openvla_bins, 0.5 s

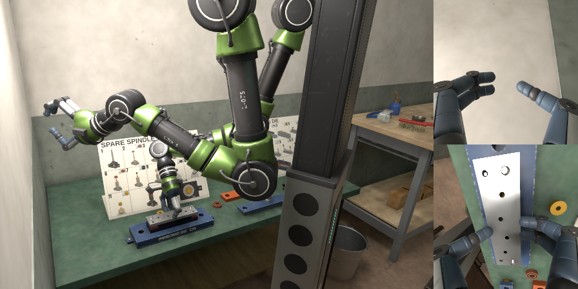R -161 257 1105, 2 97 26, -49 -22 85, 38, tips 0 -28 128, 12 28 130, -12 28 131. L -436 -61 797, -97 -16 19, -8 92 37, 32, tips 0 25 129, 12 -24 131, -12 -24 131. Base. Camera 1489, 4 -93 -37

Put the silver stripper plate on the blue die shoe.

128 131 129 128 128 128 74 128 111 138 128 139 132 128 139 132 128 128 128 128 128 128 65 128 128 128 128 128 128 128 128 128 128 128 128
